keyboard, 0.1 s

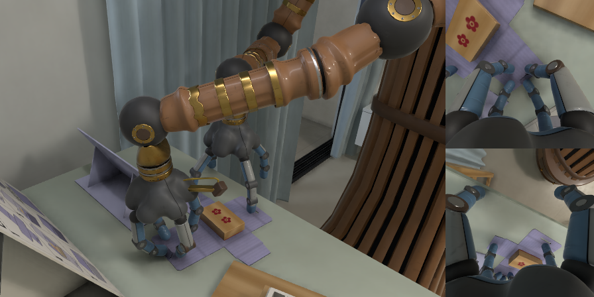R 39 548 780, 1 100 3, 47 2 -88, 180, tips 0 -100 179, 100 0 179, 0 100 179, -101 0 178. L -81 545 566, 12 99 8, 61 -1 -79, 38, tips 0 29 179, 29 0 179, 0 -29 178, -24 0 178. Camera 568, 2 50 87, 100 -4 0

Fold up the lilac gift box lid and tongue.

R> x14 L> f1 w1 x1 ring -1 1 0
